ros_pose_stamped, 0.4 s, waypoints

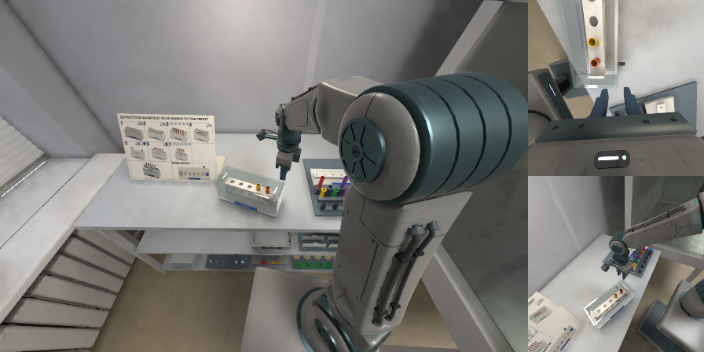R 449 169 173, 0 0 -100, 100 -9 0, 28. Base. Camera 1 164 640, 67 12 -74, 17 -98 0
pose: {position: {x: 0.4491, y: 0.1692, z: 0.1727}, orientation: {x: -0.740, y: -0.673, z: -0.001, w: 0.000}}
gripper: {position: 0.0278}
base: {forward: 0.0000, left: 0.0000, turn_left: 0.000}

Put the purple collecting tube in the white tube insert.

pose: {position: {x: 0.4932, y: 0.0294, z: 0.1624}, orientation: {x: -0.688, y: -0.726, z: 0.001, w: -0.001}}
gripper: {position: 0.0338}
